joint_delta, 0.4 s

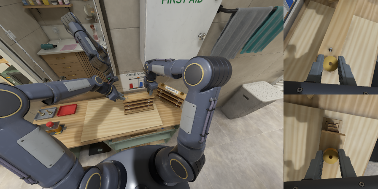R joints -23 32 -17 89 -12 64 -92, 499 -168 216, 0 0 -100, -96 -26 0, 27. L joints -8 29 5 101 14 39 107, 489 32 221, 15 -55 -82, -96 -27 0, 25. Torso joints 513. Base. Camera 49 -16 743, 63 -13 -76, -20 -98 0

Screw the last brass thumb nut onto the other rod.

R504506501508500485500491 L500500500500500500500492
